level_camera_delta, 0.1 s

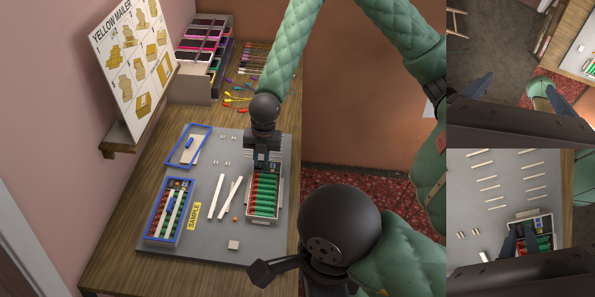R 105 811 836, 0 100 0, 99 0 -17, 19. L 120 540 245, 0 100 0, 4 0 100, 110. Camera 865, -1 67 74, 100 2 0

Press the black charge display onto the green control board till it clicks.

R500497500500500500500 L500500500500500500500
